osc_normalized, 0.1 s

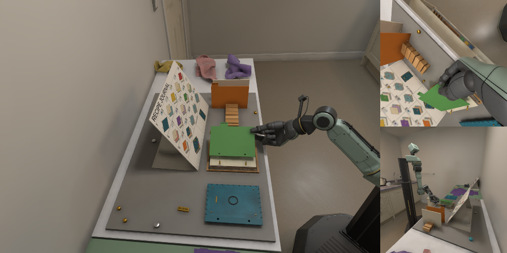R 297 -506 93, 75 -66 -6, -22 -18 -96, 0, tips 20 49 148, 31 64 149, 8 65 149, -13 45 71. Base. Camera 875 8 817, -36 -65 -67, -83 55 -8

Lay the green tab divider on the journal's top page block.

[0.017, 0.026, -0.025, 0.039, -0.044, -0.004, 1.00, 0.000, 0.000, 0.000, 0.000, 0.000, 0.000, 0.000, 0.000, 0.000, 0.000, 0.000, 0.000, 0.000, 0.000, 0.000]
